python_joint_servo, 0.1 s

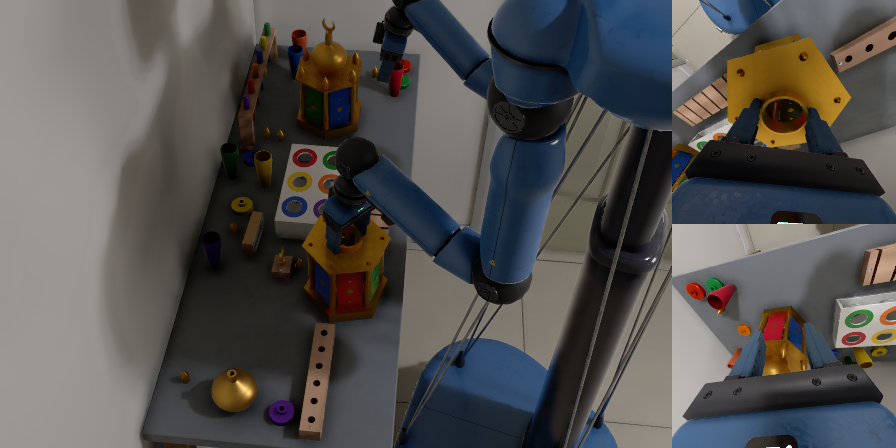R joints 23 4 112 0 -102 -36, 467 -379 213, 22 -9 -97, -21 97 -14, 54. L joints -19 -8 119 1 -105 -7, 379 110 171, 9 -4 -99, 45 90 0, 61. Torso joints 815. Base. Camera -1 1154 1404, 24 -63 -73, -93 -36 0
right.servo_j([0.399, 0.077, 1.958, 0.001, -1.788, -0.632])
right.gripper.move(0.054)
left.servo_j([-0.330, -0.145, 2.079, 0.013, -1.833, -0.128])
left.gripper.move(0.061)
torso.move(0.815)
base.move(0.000, 0.000, 0.000)

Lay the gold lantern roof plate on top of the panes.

left.servo_j([-0.327, -0.150, 2.067, 0.013, -1.815, -0.132])
left.gripper.move(0.051)
